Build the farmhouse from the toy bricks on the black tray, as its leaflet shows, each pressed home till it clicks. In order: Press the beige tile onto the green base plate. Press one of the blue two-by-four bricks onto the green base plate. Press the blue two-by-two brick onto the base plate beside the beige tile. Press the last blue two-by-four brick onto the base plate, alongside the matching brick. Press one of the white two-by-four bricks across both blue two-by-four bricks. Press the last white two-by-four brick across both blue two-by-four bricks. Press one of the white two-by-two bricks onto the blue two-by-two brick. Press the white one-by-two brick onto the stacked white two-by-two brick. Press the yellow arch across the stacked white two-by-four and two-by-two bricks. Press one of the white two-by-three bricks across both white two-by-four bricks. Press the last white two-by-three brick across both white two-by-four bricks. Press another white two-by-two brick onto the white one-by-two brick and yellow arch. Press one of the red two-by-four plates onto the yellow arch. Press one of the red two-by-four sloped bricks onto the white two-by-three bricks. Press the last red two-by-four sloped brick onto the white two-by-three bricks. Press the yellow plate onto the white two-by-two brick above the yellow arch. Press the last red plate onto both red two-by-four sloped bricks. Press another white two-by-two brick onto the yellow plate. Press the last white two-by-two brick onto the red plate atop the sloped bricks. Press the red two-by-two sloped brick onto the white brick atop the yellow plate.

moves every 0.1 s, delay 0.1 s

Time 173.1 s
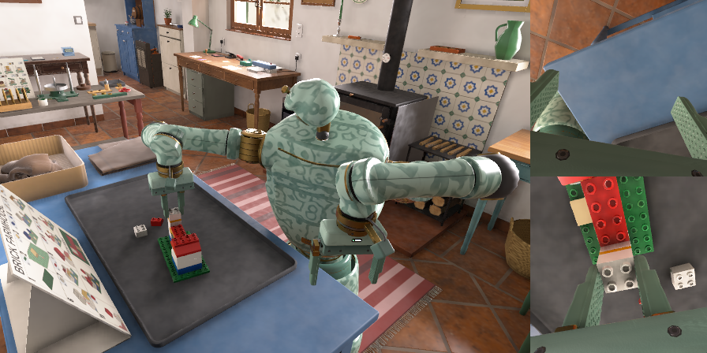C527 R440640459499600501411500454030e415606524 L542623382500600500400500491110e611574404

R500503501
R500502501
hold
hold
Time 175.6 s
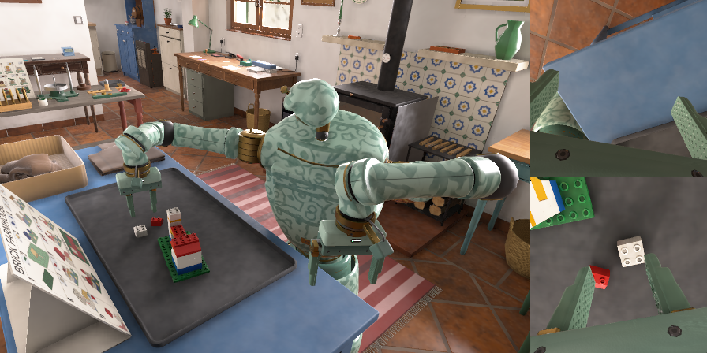C527 R415646467501600501413501450049e415609537 L541623381500600500400500491110e611574404

R493525504
R497514502
R499505501
hold
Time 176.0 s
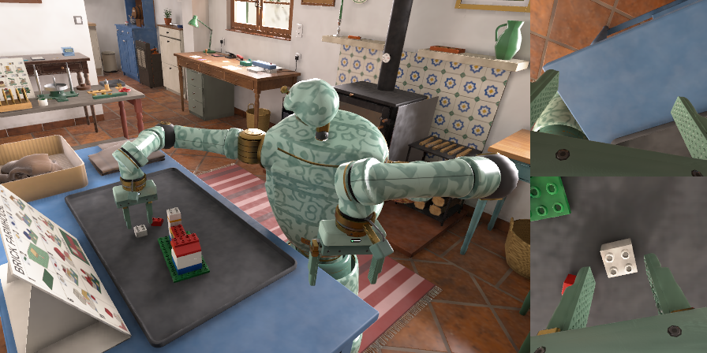C527 R412656468500600500414500449049e416612540 L541623382500600500400500491110e611574404

hold
R501505499
R501509499
R501513499
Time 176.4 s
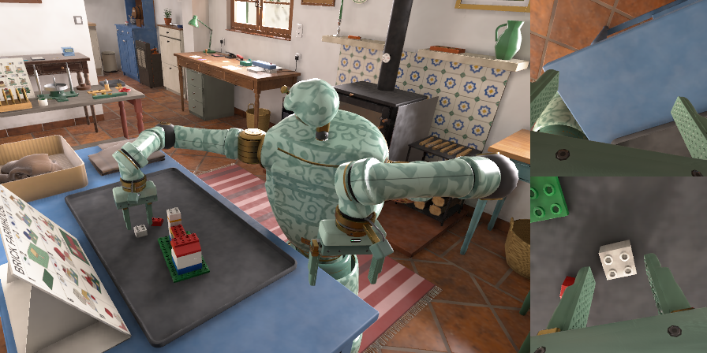C527 R412657468500600500414500449049e416613540 L541623382500600500400500491110e611574404

R500514500
R500511500
R500506501500501500460
R501503501500500500460
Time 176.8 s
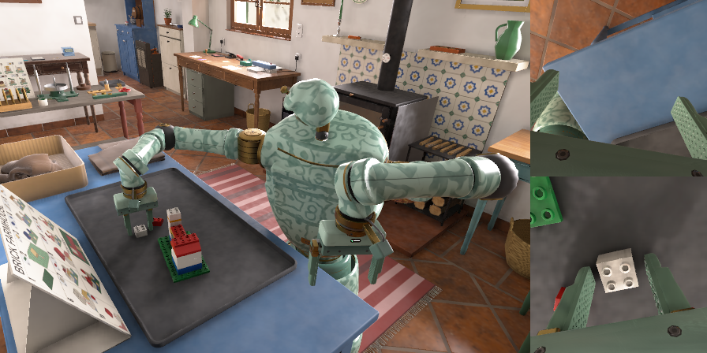C527 R412662468500600500414500449049e416614540 L541623382500600500400500491110e611574404

R501502501500500500460
R500501500500500500490
R500501500500500500490
R500499500500500500490
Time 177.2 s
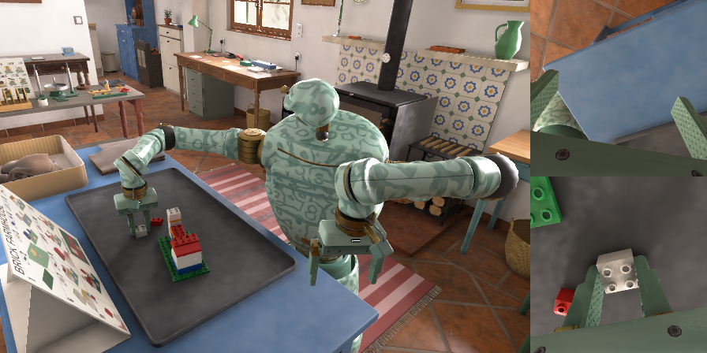C527 R412662468500600500414500450030e416614540 L541623382500600500400500491110e611574404

R501494500
R504477497
R508459493
R515447486500501500500
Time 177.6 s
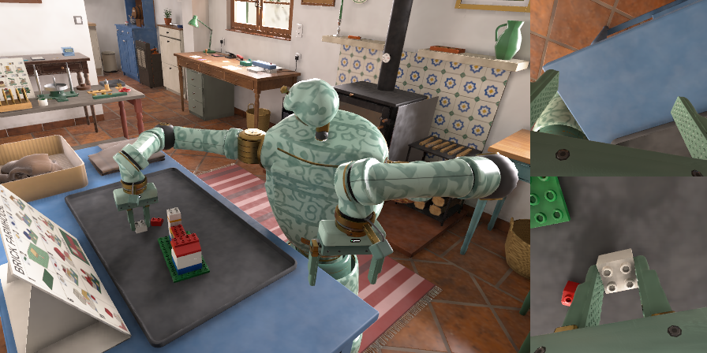C527 R413655467500600500414500450030e415613539 L541623382500600500400500491110e611574404

R521445479
R526453474500501499500
R529465472
R530477471500501500500
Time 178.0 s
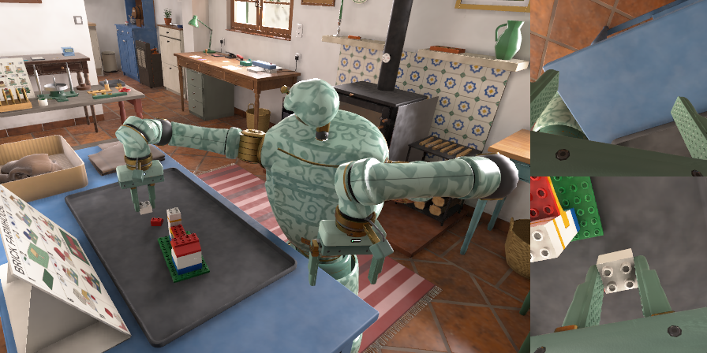C527 R422634458500600500413500451030e415605528 L541623381500600500400500491110e611574404

R529486471
R529494471500501500500
R529500472
R529506472499501500500
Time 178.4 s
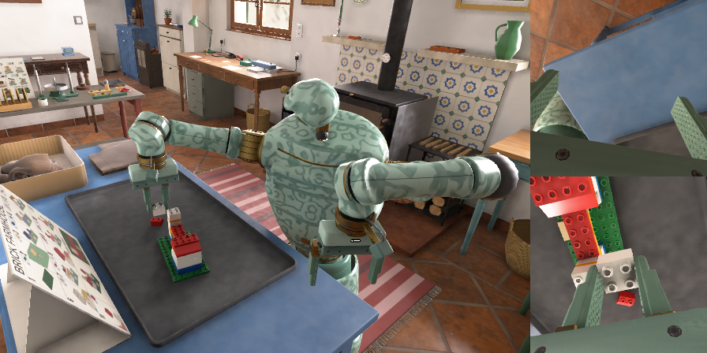C527 R435628446500600501412500452030e417598514 L541623382500600500400500491110e611574404

R528510472499502499500
R525512476
R520514480
R514514487
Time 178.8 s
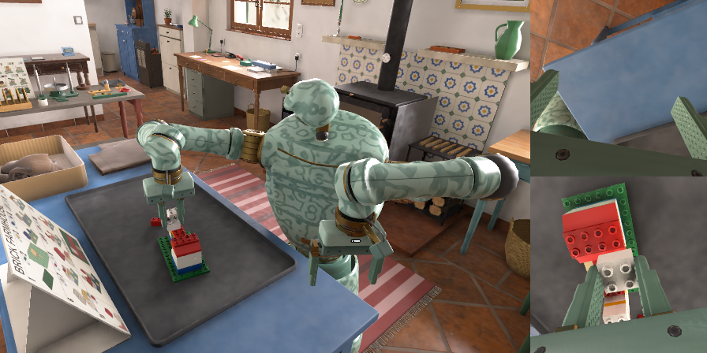C527 R447632435500600501411501454030e420597501 L541624381500600500400500491110e611574404

R508513493
R504508497
hold
hold
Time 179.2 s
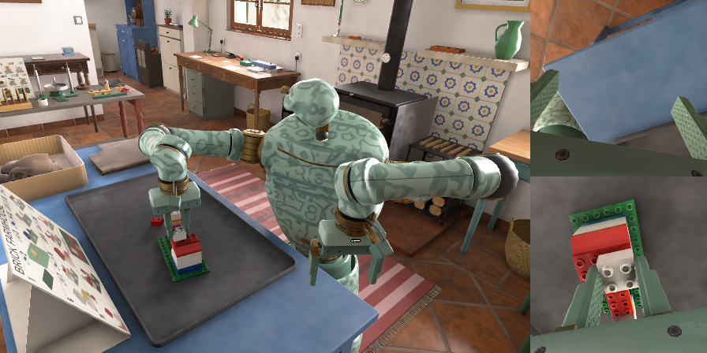C527 R450636432501600500411501454030e421599497 L541623381500600500400500491110e611574404

hold
R500503501500500501500
R500505502
R500506502
R500505501
